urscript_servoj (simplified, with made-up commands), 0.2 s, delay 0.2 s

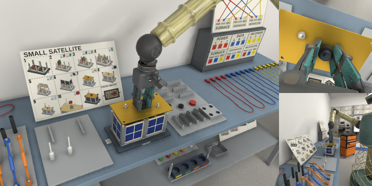R joints 124 23 48 109 -65 -57 -86, 684 -37 975, 0 0 -100, 45 89 0, 32. Torso joints 657. Camera 333 580 1518, 42 -70 -57, -82 -56 9
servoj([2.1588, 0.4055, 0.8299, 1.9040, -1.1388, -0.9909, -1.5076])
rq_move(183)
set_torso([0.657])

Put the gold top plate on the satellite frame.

servoj([2.1360, 0.4103, 0.8099, 1.8853, -1.1538, -0.9730, -1.5272])
rq_move(255)
